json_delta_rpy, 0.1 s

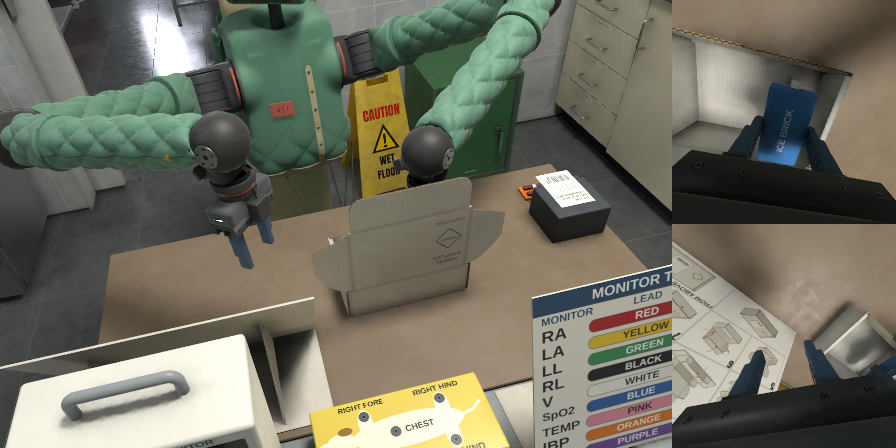R 807 -248 213, 8 5 -100, -69 72 -2, 55. L 796 73 97, 0 0 -100, 11 99 0, 57. Base. Camera 1475 -290 832, -72 20 -67, 34 94 -8

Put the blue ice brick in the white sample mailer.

{"left": {"position": {"x": 0.0, "y": 0.0, "z": -19.3}, "rotation": {"roll": 0.1, "pitch": 0.0, "yaw": 0.5}, "grip": 0.44}}
